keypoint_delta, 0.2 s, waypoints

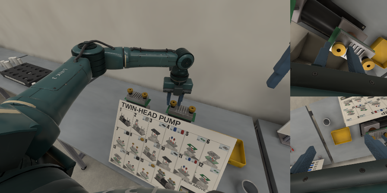R 294 128 170, 0 100 0, -88 0 48, 110. L 130 389 419, 0 100 0, 99 0 -11, 37. Base. Head 29 40. Camera 605, 0 64 76, 100 0 0

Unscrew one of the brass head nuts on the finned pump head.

R500501500 L500499500477501455523501546 B500500500
